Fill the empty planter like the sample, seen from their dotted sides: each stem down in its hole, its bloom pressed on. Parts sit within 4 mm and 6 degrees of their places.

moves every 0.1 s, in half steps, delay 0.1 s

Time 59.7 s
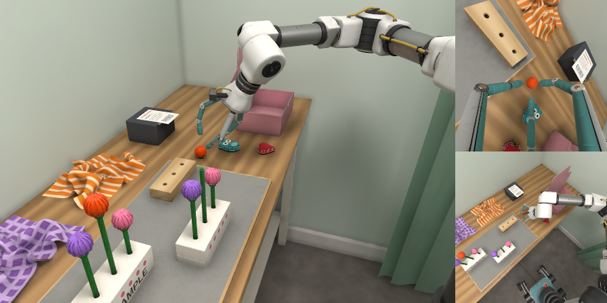C531 R484616462452584524502473596043t500472699i525514699m476515699e595549489

R498510502
hold
hold
hold
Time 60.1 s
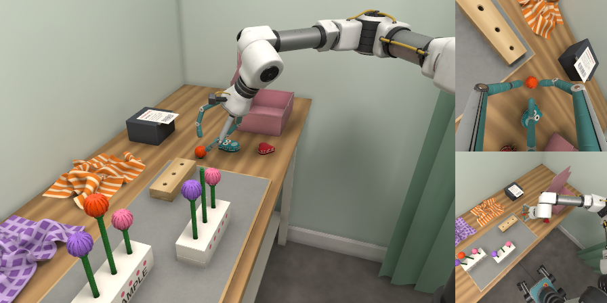C531 R483619464452584525502473596043t500472699i525514699m476515699e596550489

R494508500t500502500i498499500m502498500
R486520503t500503499i496498499m504497499
R480530507t500507498i491496498m508495498
R480534507t500501500i499500500m501500500
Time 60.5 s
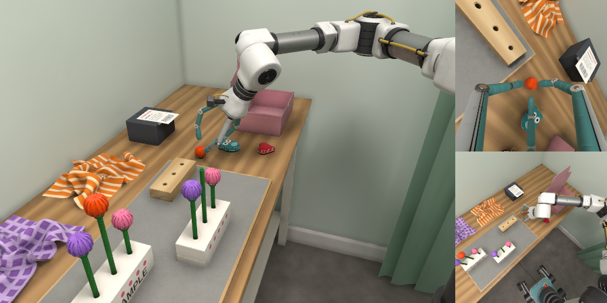C531 R481622465452584524502473596034t500476698i521512698m480512698e594552488

R482530507t500503500i496498500m504498500
R484526505t500497502i504502502m496502502
R488516503t500498501
R494512500m496502501
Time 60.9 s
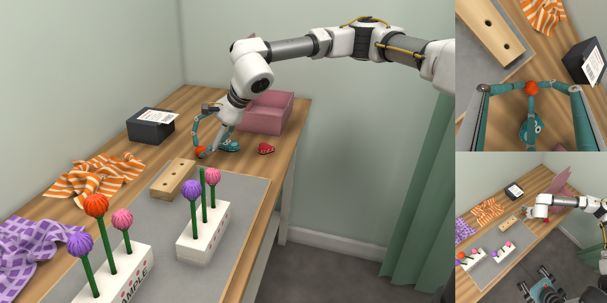C531 R478627466452584525502473596034t500476699i520512699m480512699e592554488

hold
hold
hold
Rt500505500i495497500m505497500
hold
